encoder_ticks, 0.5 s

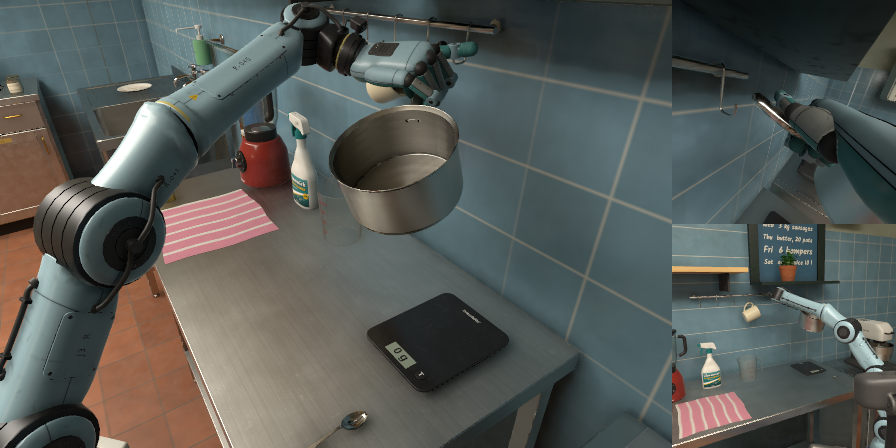R joints -70 15 14 45 -68 85 96, 694 590 410, 60 17 -78, 76 -45 48, 0, tips 75 116 93, 26 47 87, 6 48 69, -14 50 70, -34 57 91. Camera 700 -144 623, -23 83 -51, 97 24 -4
1247,2221,2209,2560,1276,3012,3142,0,75,116,93,26,47,87,6,48,69,-14,50,70,-34,57,91

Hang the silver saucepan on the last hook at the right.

1248,2239,2199,2544,1271,3020,3123,0,77,114,95,26,47,84,6,49,66,-14,50,68,-34,56,90
